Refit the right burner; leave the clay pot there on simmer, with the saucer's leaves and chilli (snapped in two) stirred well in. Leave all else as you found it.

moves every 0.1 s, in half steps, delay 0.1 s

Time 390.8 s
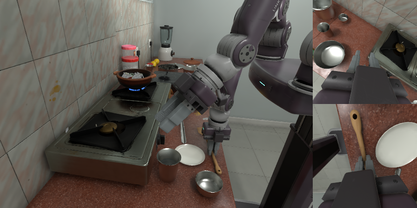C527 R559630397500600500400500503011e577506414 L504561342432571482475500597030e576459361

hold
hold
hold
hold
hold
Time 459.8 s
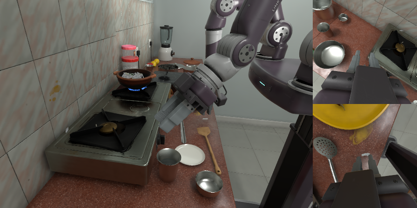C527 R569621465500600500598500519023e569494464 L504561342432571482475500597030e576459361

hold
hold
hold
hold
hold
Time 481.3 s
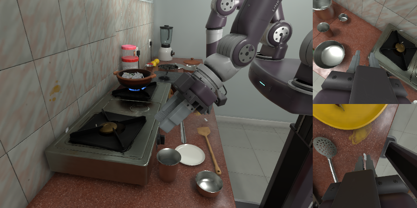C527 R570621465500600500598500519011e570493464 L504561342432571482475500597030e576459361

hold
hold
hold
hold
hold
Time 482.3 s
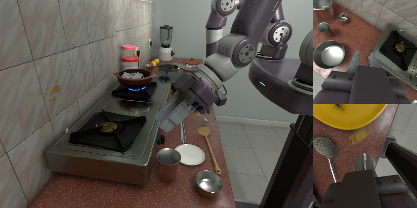C527 R570621465500600500598500519011e570493464 L504561342432571482475500597030e576459361

hold
hold
hold
hold
hold
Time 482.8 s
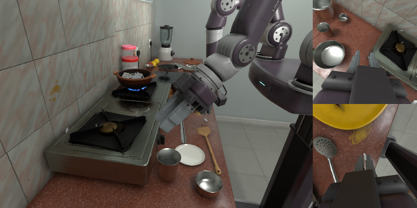C527 R570621465500600500598500519011e570493464 L504561342432571482475500597030e576459361

hold
hold
hold
R501516494500500500515
R502534488
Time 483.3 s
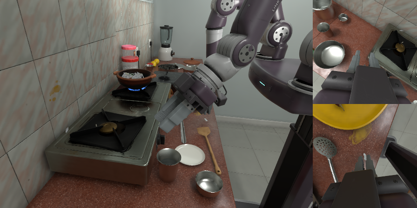C527 R570621465500600500598500519011e570493464 L504561342432571482475500597030e576459361

R501534490
R501524494
R503518496
R504514499
hold
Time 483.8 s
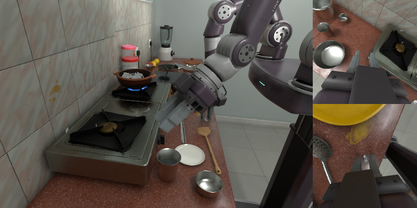C527 R569628463501600501598499519026e567501462 L504561342432571482475500597030e576459361

R502502502500500502497
hold
R502498500500500500497
hold
R502500500500500500497
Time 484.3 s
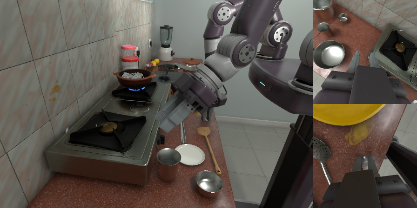C527 R569629463500600500598500519020e567502462 L504561342432571482475500597030e576459361

hold
R502498500500500500497
hold
R502498500500500500497
hold
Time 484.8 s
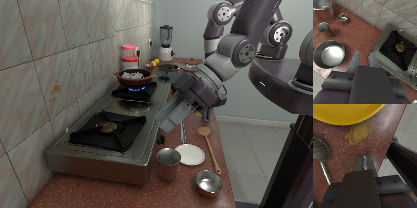C527 R569629463500600500598500519014e567502462 L504561342432571482475500597030e576459361

R502500500500500500497
hold
hold
hold
hold
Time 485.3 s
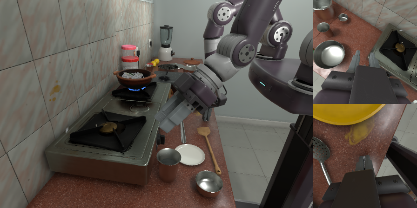C527 R569630463500600500598500519008e567502462 L504561342432571482475500597030e576459361

hold
hold
hold
hold
hold
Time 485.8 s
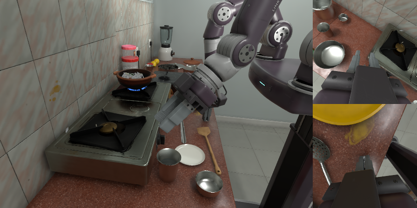C527 R569630463500600500598500519007e567502462 L504561342432571482475500597030e576459361

hold
hold
hold
hold
hold
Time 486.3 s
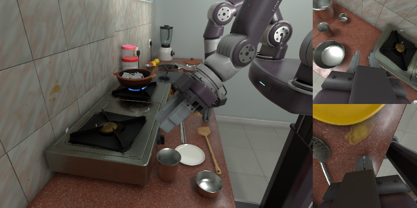C527 R569630463500600500598500519007e567502462 L504561342432571482475500597030e576459361

hold
hold
hold
hold
hold
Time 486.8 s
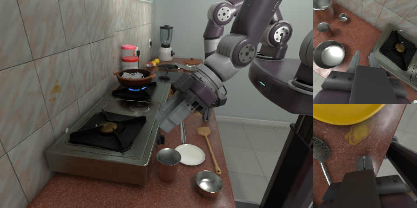C527 R569630463500600500598500519007e567502462 L504561342432571482475500597030e576459361

hold
hold
hold
hold
R502498502
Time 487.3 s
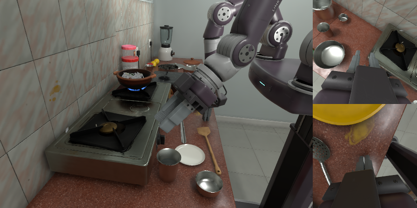C527 R569630463500600500598500519007e567502462 L504561342432571482475500597030e576459361

hold
R502496502
R504496501
R504494501
R502494500
